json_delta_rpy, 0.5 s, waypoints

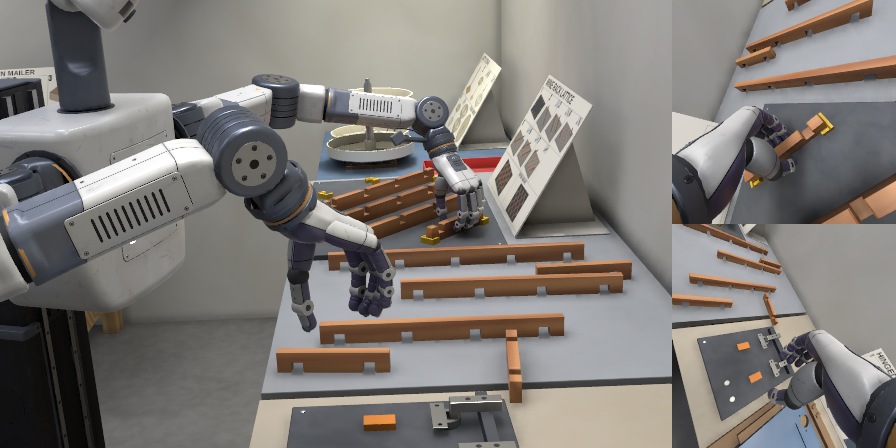R 501 -261 224, 0 0 -100, 57 82 0, 50, tips 15 14 125, 21 79 126, 4 79 125, -12 80 122, -27 82 109. L 442 639 37, -11 5 -99, -82 56 12, 27, tips 15 -25 124, 21 -67 125, 3 -67 125, -13 -68 122, -27 -70 109. Base. Camera 806 -1104 598, -32 90 -30, 95 31 -6

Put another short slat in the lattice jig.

{"right": {"position": {"x": -0.1, "y": -0.2, "z": 0.1}, "rotation": {"roll": -0.1, "pitch": 0.0, "yaw": -0.1}, "thumb": {"thumb_x": -0.1, "thumb_y": 0.2, "thumb_z": 0.0}, "index": {"index_x": 0.1, "index_y": 0.3, "index_z": 0.0}, "middle": {"middle_x": 0.2, "middle_y": 0.5, "middle_z": 0.1}, "ring": {"ring_x": 0.0, "ring_y": 0.7, "ring_z": 0.0}, "little": {"little_x": 0.1, "little_y": 0.0, "little_z": 0.0}}, "left": {"position": {"x": -0.1, "y": 0.2, "z": 19.2}, "thumb": {"thumb_x": 0.6, "thumb_y": 0.6, "thumb_z": -0.3}, "index": {"index_x": -0.1, "index_y": 0.3, "index_z": -0.1}, "middle": {"middle_x": 1.0, "middle_y": -1.0, "middle_z": 0.0}, "ring": {"ring_x": 0.0, "ring_y": 0.1, "ring_z": 0.0}, "little": {"little_x": 0.1, "little_y": 0.2, "little_z": 0.0}}}
